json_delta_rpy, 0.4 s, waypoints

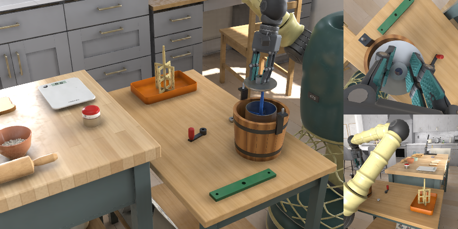R 561 78 306, 29 14 -95, 46 -89 0, 31. Camera 1530 1201 1010, -42 -76 -50, -87 50 -2

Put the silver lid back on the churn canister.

{"arm": {"position": {"x": -11.5, "y": 3.5, "z": -15.3}, "rotation": {"roll": 0.0, "pitch": 0.1, "yaw": 0.3}, "grip": 0.19}}
